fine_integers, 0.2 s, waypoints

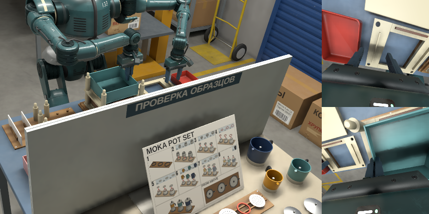R 345 81 145, 0 3 -100, 0 -100 -3, 3. L 334 364 61, 0 0 -100, 1 -100 0, 64. Base. Camera 1571 -776 1067, -61 54 -58, 58 80 14
34450,8080,14524,-31072,-44,8,257,33437,36351,6133,31378,189,-37,6437,0,0,0

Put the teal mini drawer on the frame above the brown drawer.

34750,8091,14025,-31159,-44,9,0,33432,36351,6133,31378,189,-38,6437,-9,-4,0
